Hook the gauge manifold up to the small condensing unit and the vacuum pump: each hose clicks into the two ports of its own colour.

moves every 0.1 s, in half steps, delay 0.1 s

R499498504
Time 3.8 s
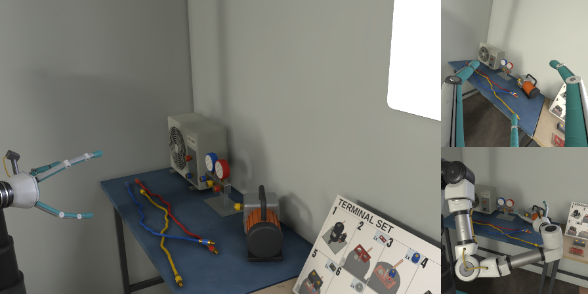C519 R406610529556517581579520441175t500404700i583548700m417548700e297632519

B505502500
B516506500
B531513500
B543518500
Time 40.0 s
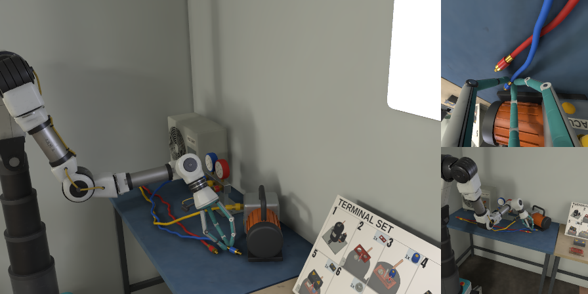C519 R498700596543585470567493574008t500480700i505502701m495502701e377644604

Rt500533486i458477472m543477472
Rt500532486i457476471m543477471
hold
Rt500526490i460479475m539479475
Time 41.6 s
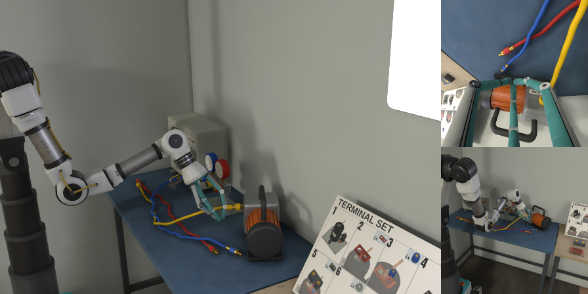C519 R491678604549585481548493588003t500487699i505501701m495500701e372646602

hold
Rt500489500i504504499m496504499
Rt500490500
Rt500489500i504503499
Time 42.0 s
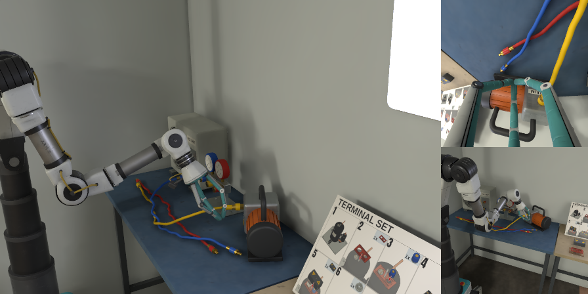C519 R491678605548585481547493588002t500489699i506503700m494502700e372646602

Rt500487500
Rt500487500
Rt500486500
Rt500491500
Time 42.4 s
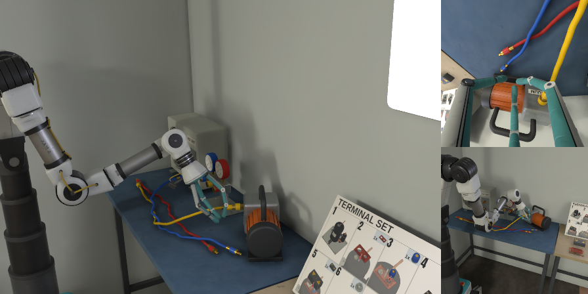C519 R491678605548585481547493588021t500471699i509506699m491505700e372646602

hold
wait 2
R498498500
R501500496500502500500
R509512487498510498500
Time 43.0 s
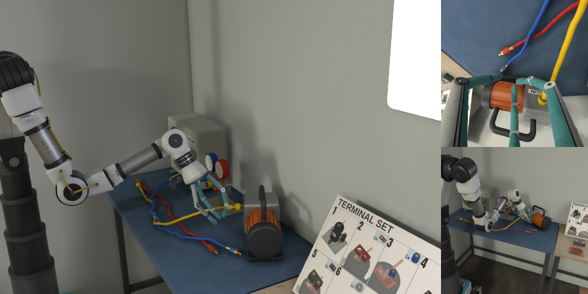C519 R491678604548585481547493588027t500462699i509506699m491505700e372646602

R518524479498518498500
R526538472497524495500
R530546469497528495500
R526544470497522495500
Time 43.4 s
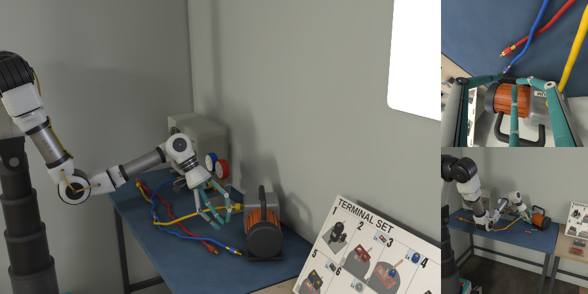C519 R495683601547585475556493583027t500462699i509506699m491505700e374646603

R519538475498514498500
R514524482
R506514489
R503506494
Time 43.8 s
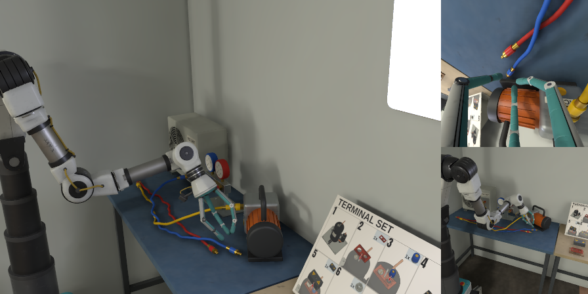C519 R498689596546584471562493578027t500462699i509506699m491505700e377645603

hold
R498500500
hold
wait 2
R498516502t500503500i498498500m503499500
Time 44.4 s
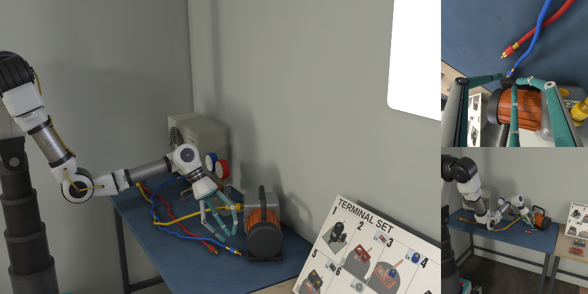C519 R499690596546584471562493578027t500462699i509506699m491505700e377645603

R496534501502500502500t500505500i496497500m505498500
R496548501t500505500
R496546501t500505500i496498500m504497500
R498536502t500505500i496498500m503498500
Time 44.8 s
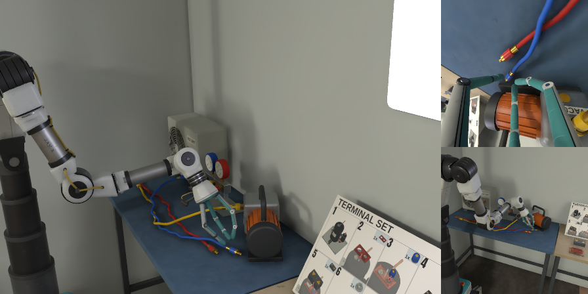C519 R499695596545584471562493578019t500467699i507503700m495503700e377645602

R498526502t500505500i496498500
R496516499t500505500
R494510497t500505500
Rt500505500
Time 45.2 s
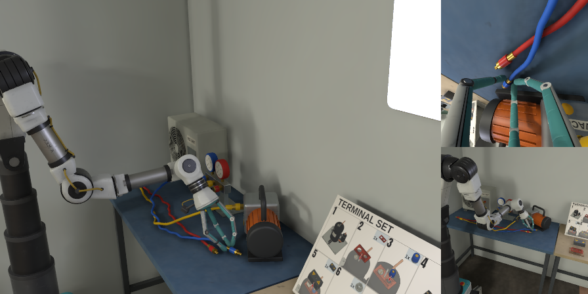C519 R498700596545584471562493578013t500473699i505502700m495502700e376645602

R496500497t500505500
Rt500505500
Rt500505500
Rt500506498i490495495m510495495
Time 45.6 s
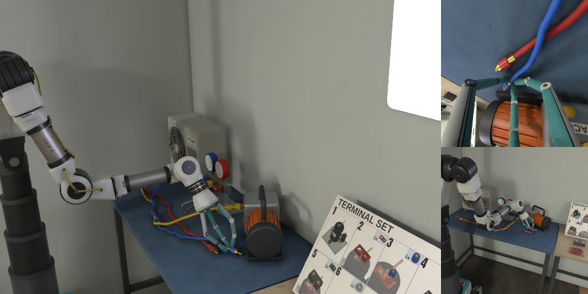C519 R498701596545584471562493578009t500479700i505502701m495502701e376645602

Rt500518493i474486486m525486486
Rt500529487i461478475m539478475
Rt500533486i457477472m542476472
Rt500531487
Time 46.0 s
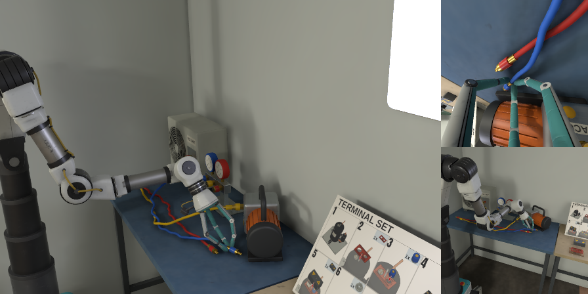C519 R498701595545584471562493578004t500482698i504501699m497501699e376645602

Rm541477473
R496490501
R496476501
R493456505500494500500
R488432510500488500500
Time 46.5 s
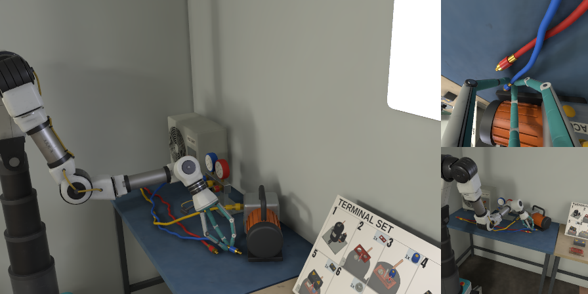C519 R498700595545584471562493578004t500482698i504501699m497501699e376645602

R477408524502478500500
R463386542502466500500
R448378561500456500500
R432384581500450502500
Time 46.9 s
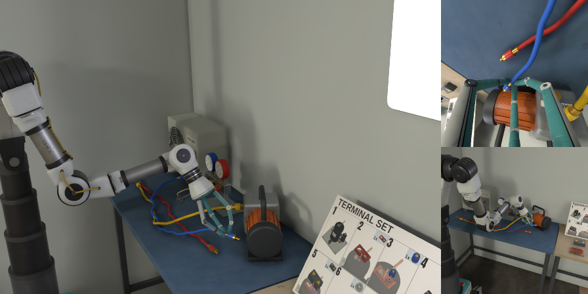C519 R496688599548585477554493584004t500482698i504501699m497501699e373646600

R416404596500448502500
R408428611500448502500
R402452620500448502500
R401468624500448502500e446512504
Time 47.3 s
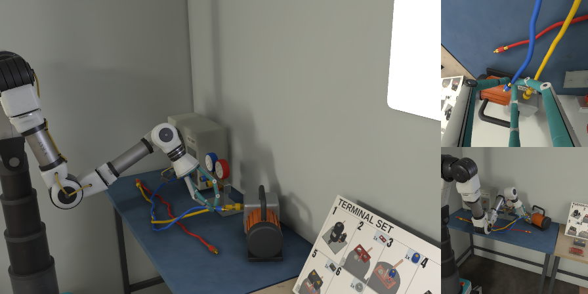C519 R484671614552585491528493596004t500482698i504501699m497502699e367648599

R401482626502448502500e446512504
R400492628502448502500e447510502
R404498628502448500500e453508499
R406502631502448500500e461506501
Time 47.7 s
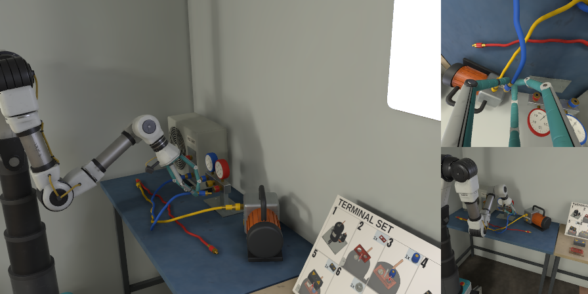C519 R467668638552585508495493600003t500482698i504501699m498502699e356650599

R412508632500448502500e471504505
R417512635500448502500e482502509
R435520628500452502500e494500511
R457528616502458502500e506500511
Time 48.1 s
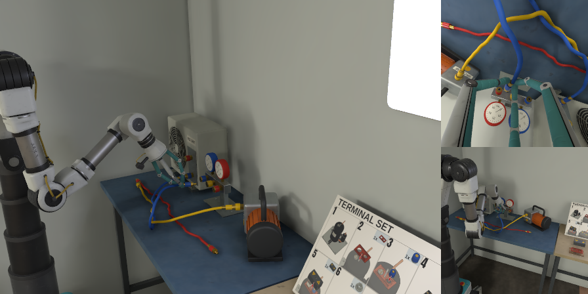C519 R454669658548585521470494595003t500482698i504501699m498502699e352651600

R484532595502468500500e518498514
R509530571502478500500e526496513
R522524547502486500500e528496512
R525516529
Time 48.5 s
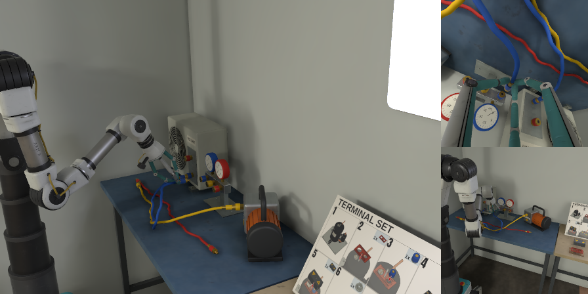C519 R450675676542586531451493587004t500482698i504501699m498502699e355650603

R523508519
R516504511
R509500506
R506498503
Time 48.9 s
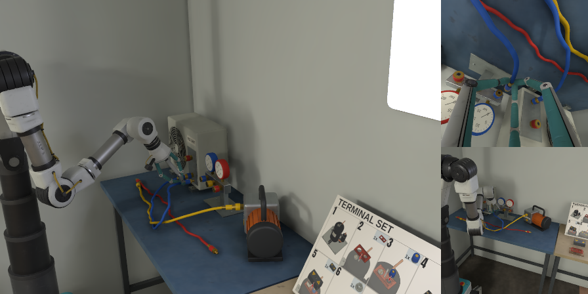C519 R453677679541586532448493585004t500482698i504501699m498502699e358650605

hold
hold
hold
hold
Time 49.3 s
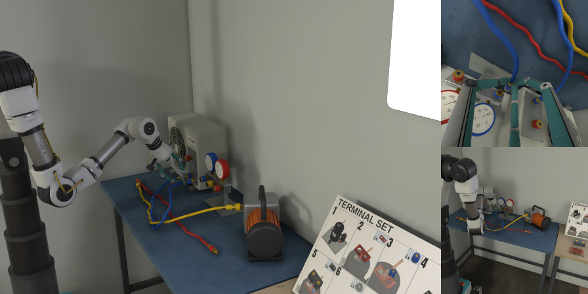C519 R454677680541586532448492585004t500482698i504501699m498502699e359650605

R496498501501506494500
R496498501504514491500
R495500503507518487500
R495500503507520487500
R497502504507520487500
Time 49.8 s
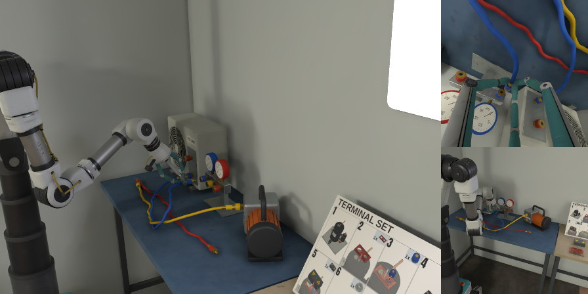C519 R455677680546583531453493588004t500482698i504501699m498502699e356650605

R497502504507520487500
R498500502507518487500
R498500502504514491500
hold
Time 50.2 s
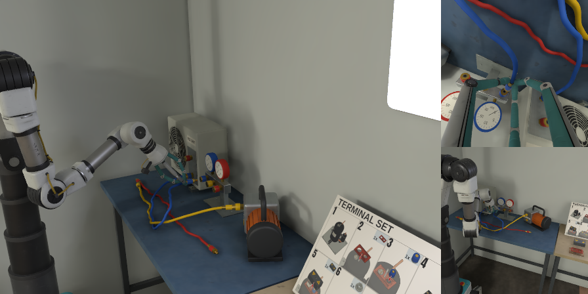C519 R455677680555578529463493592004t500482698i504501699m498502699e349651606

hold
R498498502500502498500
hold
hold
